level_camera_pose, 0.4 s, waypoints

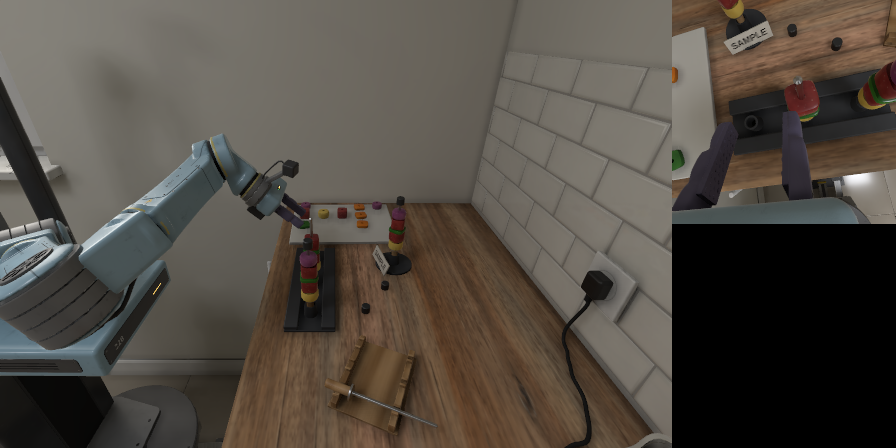R -79 341 601, 74 67 -1, -2 0 -100, 40. Camera 503, 0 50 87, 100 -1 0
R480585400574567499498500400040

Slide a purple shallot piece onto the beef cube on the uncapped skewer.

R496584426574567510513500401040
